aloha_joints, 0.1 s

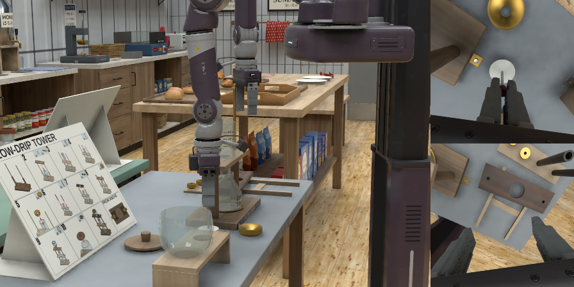R joints 41 13 71 96 34 0 84, 237 -340 256, 0 0 -100, 35 -94 0, 84. L joints -13 71 36 79 2 -6 17, 354 119 93, 0 0 -100, -8 100 0, 10. Torso joints 911. Base. Camera 354 1727 527, -1 -98 -18, -100 1 -1
[-0.234, 1.232, 0.623, 1.383, 0.027, -0.099, 0.288, 0.11, 0.708, 0.227, 1.240, 1.677, 0.601, 0.000, 1.473, 0.90, 0.911, 0.000, 0.000, 0.000]

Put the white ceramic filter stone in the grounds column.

[-0.233, 1.219, 0.621, 1.392, 0.031, -0.093, 0.280, 0.07, 0.708, 0.226, 1.242, 1.676, 0.601, 0.000, 1.473, 0.90, 0.911, 0.000, 0.000, 0.000]
